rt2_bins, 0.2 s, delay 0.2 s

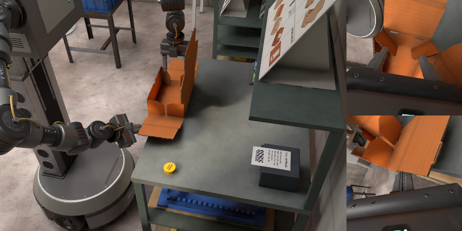R 485 -203 830, 50 74 -46, 56 -68 -48, 0. L 537 83 903, -1 -8 -100, 100 3 -2, 74. Base. Camera 858 -1053 1725, -21 71 -67, 97 25 -4

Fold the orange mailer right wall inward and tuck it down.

0 140 127 144 128 142 128 146 128 128 128 128 128 128 82 128 128 128
